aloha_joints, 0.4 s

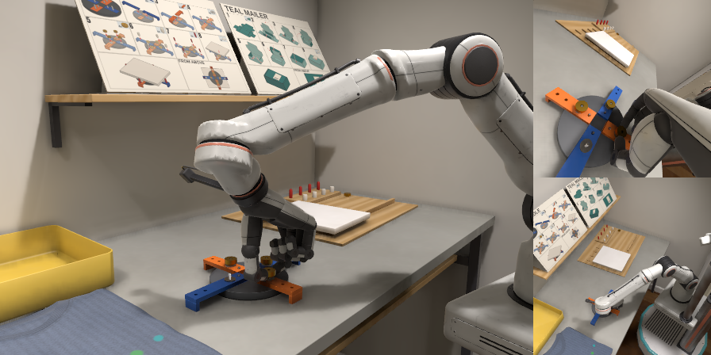R joints -66 37 76 -62 120 105, 366 462 27, 0 0 -100, 22 -97 0, 9, tips 24 43 155, 25 84 157, 9 63 98, -14 59 88, -30 58 80. Torso joints 368. Base. Camera -263 913 358, 81 -56 -18, -57 -82 0
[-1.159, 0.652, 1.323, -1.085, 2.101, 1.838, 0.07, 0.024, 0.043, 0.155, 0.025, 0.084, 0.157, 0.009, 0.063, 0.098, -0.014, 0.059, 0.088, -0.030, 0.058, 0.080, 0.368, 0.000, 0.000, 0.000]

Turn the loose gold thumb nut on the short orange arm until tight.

[-1.157, 0.654, 1.321, -1.086, 2.102, 1.836, 0.12, 0.020, 0.040, 0.154, 0.031, 0.089, 0.156, 0.009, 0.063, 0.097, -0.014, 0.059, 0.089, -0.030, 0.058, 0.080, 0.368, 0.000, 0.000, 0.000]
